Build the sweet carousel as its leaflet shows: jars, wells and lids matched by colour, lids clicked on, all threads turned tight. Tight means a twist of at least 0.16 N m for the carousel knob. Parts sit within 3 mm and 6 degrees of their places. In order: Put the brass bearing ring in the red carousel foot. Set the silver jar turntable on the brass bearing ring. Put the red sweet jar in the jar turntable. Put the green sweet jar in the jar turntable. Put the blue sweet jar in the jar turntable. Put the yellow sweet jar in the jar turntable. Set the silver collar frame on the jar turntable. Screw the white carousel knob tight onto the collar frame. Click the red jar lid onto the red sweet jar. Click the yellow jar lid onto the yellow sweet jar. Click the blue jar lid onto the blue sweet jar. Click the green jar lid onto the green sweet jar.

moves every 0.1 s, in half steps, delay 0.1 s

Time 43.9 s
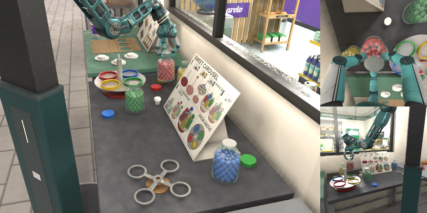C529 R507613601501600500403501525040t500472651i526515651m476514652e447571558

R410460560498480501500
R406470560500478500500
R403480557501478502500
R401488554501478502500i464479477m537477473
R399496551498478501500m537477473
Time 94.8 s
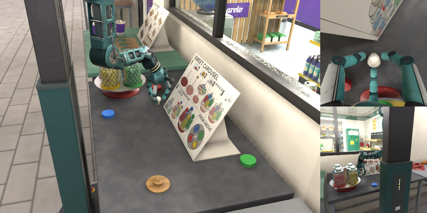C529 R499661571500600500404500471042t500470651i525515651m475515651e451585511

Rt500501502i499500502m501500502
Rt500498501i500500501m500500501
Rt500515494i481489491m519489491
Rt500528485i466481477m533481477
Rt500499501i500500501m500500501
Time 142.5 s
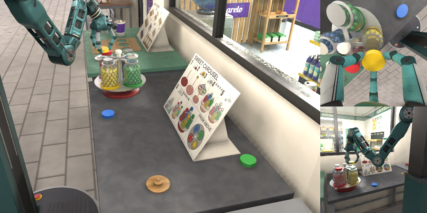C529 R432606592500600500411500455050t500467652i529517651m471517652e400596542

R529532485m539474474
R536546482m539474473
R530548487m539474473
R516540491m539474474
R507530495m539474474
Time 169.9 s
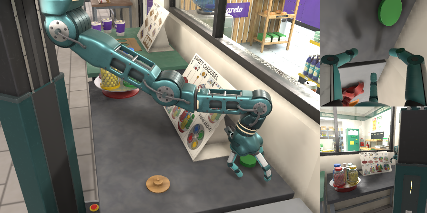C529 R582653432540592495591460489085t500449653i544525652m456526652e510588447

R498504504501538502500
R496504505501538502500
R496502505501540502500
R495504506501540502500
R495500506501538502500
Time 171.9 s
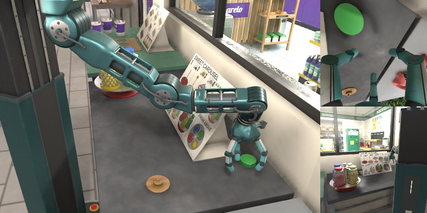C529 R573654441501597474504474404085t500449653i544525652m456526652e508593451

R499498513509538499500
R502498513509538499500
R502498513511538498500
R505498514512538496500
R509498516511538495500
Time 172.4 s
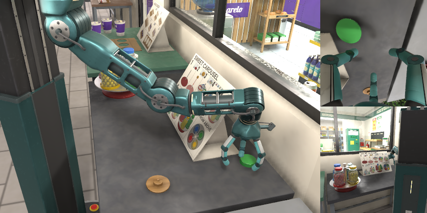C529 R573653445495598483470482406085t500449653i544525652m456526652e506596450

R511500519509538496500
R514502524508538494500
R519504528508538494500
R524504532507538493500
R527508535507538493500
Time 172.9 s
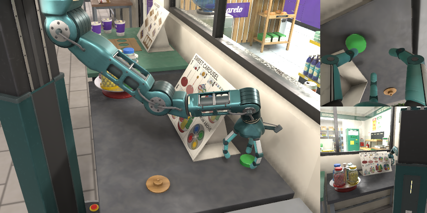C529 R577654451495600494439492421085t500449653i544525652m456526652e504599452

R529510538507538493500
R530510540505536494500
R529508538504532492500
R526506531503526493500
R514506517
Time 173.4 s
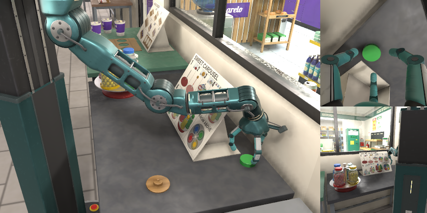C529 R584656461499600500417499444085t500449653i544525652m456526652e504600457

R506502505
hold
R500500500500500500500
hold
R500502500t500503500i498499500m503499500
R497520495t500505500i496497500m504497500
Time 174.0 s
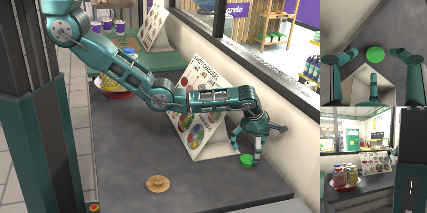C529 R585656462500600500415500447085t500449653i544525652m456526652e505600458

R494540492t500505500
R495546493t500504500i496498500m504498500
R498536497t500509498i489494498m511494498
R501518497t500502500i498499500m502499500
R500506500
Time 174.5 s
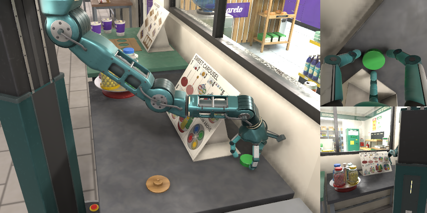C529 R585665461500600500415500447066t500458652i535520652m464521651e504600458

hold
hold
Rt500503500i498499500m502499500
Rt500505500i496498500m504498500
Rt500505500
Rt500505500i496498500m504498500
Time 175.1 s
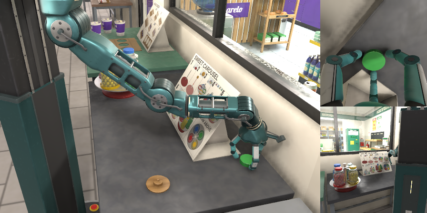C529 R585665461500600500415500447065t500460653i536521652m464521652e504600458

Rt500505500i496498500m504498500
Rt500505500i496498500m504498500
Rt500505500i496498500m504498500
Rt500501500i500500501m504498500
Rt500506498i493496498m507496498
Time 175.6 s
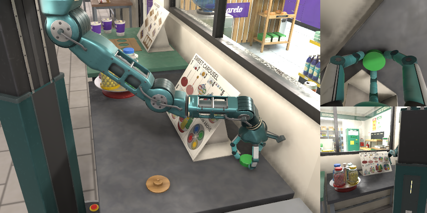C529 R585665461500600500415500447055t500465653i532518653m469518652e504600458

Rt500519493i476486490m523487491
Rt500531486i462478478m536479480
Rt500534483i459476474m539477475
R496498498
R481480486
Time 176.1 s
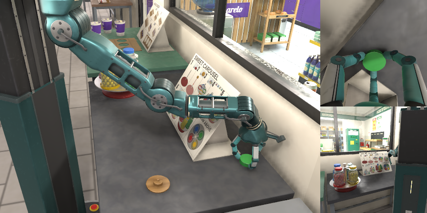C529 R585665461500600500415500447050t500468651i530517652m471517652e504600458

R460460470t500532484
R435454452500498500500
R414458443
R403462441501496502500
R400464447501496502500
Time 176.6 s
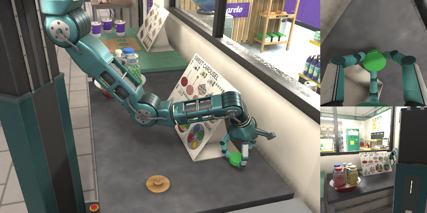C529 R570656451501600500416501446050t500469651i530517652m471517652e493611454

R396466458499494503500
R391468469499492503500
R389470487499490503500
R389474509499490503500
R396482540499488503500
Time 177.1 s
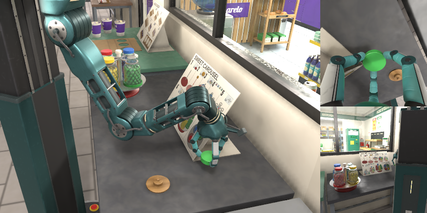C529 R543647443501600500420501440050t500469651i530517652m471517652e476622450

R407490566499486503500
R420496585499484503500
R429496595501482502500
R438496601502482503500
R445494606502482503500t500531485i459477474m539479475
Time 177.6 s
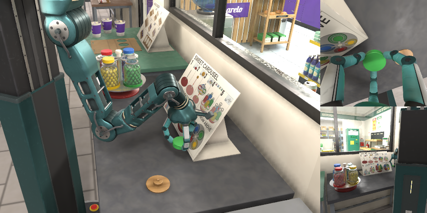C529 R521645461501600499428501430050t500469651i530517652m471517652e460630458

R451494609501480502500m540479475
R457492610501480502500m540479475
R464492613501480502500m540479475
R468490615501480502500m540479475
R470488615503478501500m540479475
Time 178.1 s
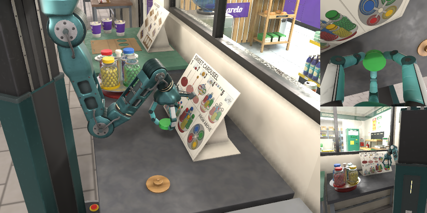C529 R509643490500600499442499419050t500469651i530517652m471517652e453631466

R472488614503478501500m540479475
R474486613503478501500m540479475
R475482615503478501500m540479475
R474478613502478499500m540479475
R472474611500478500500m540479475
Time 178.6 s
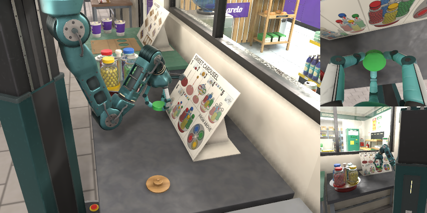C529 R502639519500600500458500409050t500469651i530517652m471517652e456630476

R470468611501478502500m540479475
R469464609503478501500m540479475
R468460605503476501500m540480475
R466456602503476501500m540480475
R465452600501476502500m540480475
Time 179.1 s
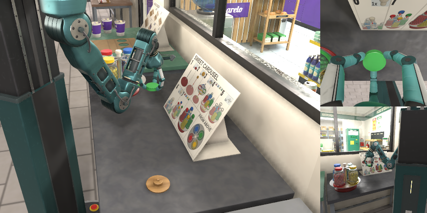C529 R493630547500600500478500402050t500469651i530517652m471517652e462623494

R461448598500476500500m540480475
R457446596502474499500m540480475
R453446593503472501500m540480475
R448450590503472501500t500531486m540480475
R442452589501472502500m540480475
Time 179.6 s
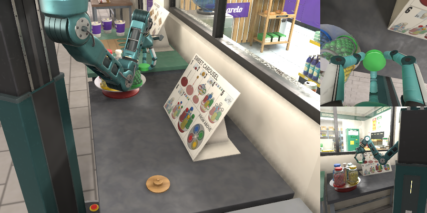C529 R482617572500600500501500400050t500469651i530517652m471517652e463611514

R433454585500470500500m540480475
R431458579502470499500m540480475
R435466567503474501500m540480475
R446474549503478501500m540480475
R469486526m541480475
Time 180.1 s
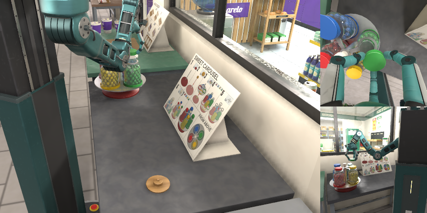C529 R465607592500600500526500403050t500469651i530517652m471517652e457598530

R490496507m541480475
R500500500m541480475
Rm541480475
R503504501i459477473m541481474
R512522511i459477473m541481474
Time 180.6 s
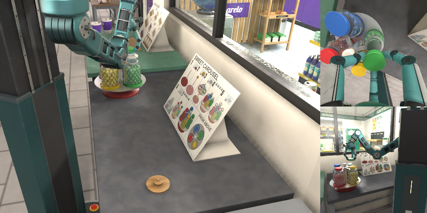C529 R462606594500600500529500404050t500468651i530517652m471517652e455595532

R522540521m541481475
R522548521m541481475
R515544514m541481475
R506534505m541481475
R503526501m541481475
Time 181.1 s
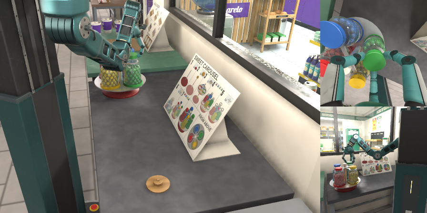C529 R466615598500600500529500404050t500468651i530517652m471517651e456597530

R502526499m541481476
R501530502m540481476
Ri459477474m540481476
R500512500i460478475m541481475
R500506500i460478475m541481476
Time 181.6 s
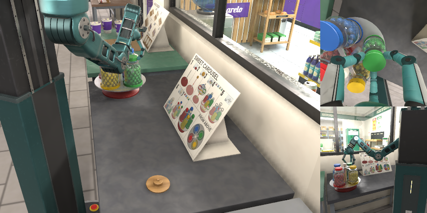C529 R466618598500600501529501404050t500468651i530517651m471517651e456599529

R501498502i460478475m541481476
R501492502498500501500i460478475m541481476
R502488499i459477474m541481475
Ri459477474m541481475
Ri459478474m541481475
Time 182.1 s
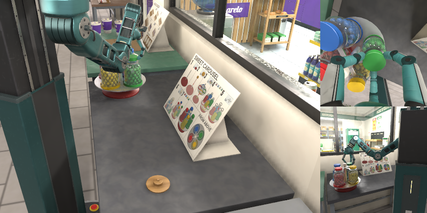C529 R466617598500600500529500404050t500468651i530517651m471517651e456598529

Ri459478474m541481475
Ri459477474m541481475
Ri459477474m541481475
Rt500524491i467482483m532485484
R500498500t500508497i488493496m512495496
R499502498t500499500i500500501m500500501
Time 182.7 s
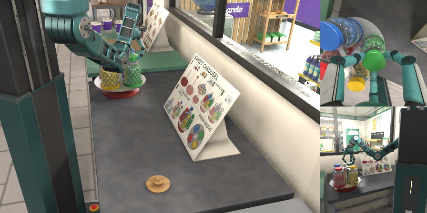C529 R466617598500600500529500404050t500468652i530517652m471517651e456598530

R499502498500498500500t500499500i501500500m499500500
R499496498t500499500i501501500m499501500
R500472500t500499499i501501499m499501499
R503442501500502500500t500494500i504502500m496502500
R513418498500504500500t500487500i510506500m490506500
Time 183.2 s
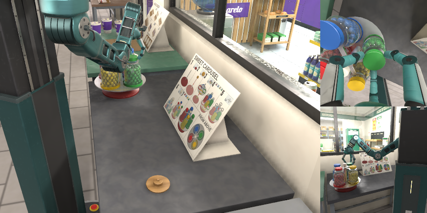C529 R466615598500600500530500405056t500465652i532519652m468519652e457597530

R529412492500506500500i509505500m491505500
R554426487500512500500
R579450484498516501500i502501500
R594472481498520501500
R594482481500520500500
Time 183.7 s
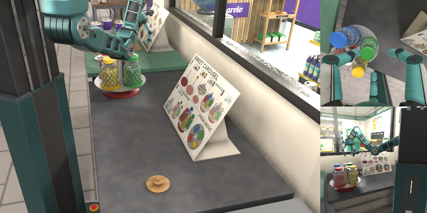C529 R476597596500600500522500402078t500453652i541524652m459524652e464586535

R575490485500516500500
R551492489500510500500
R525496495
hold
hold
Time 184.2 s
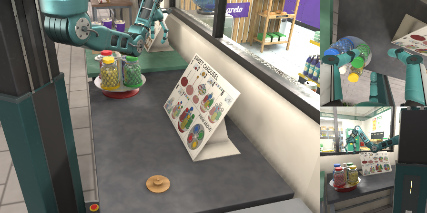C529 R493594593499600500510500401079t500452652i541524652m459524652e473582533

R500500500
hold
hold
hold
hold
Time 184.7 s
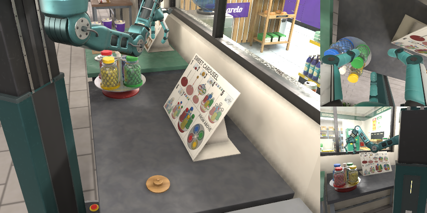C529 R494594593500600500510500401079t500452652i541524652m459524652e473582533

hold
hold
hold
hold
hold
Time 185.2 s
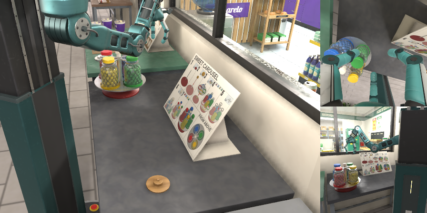C529 R494594593500600500510500401079t500452652i541524652m459524652e473582533

done
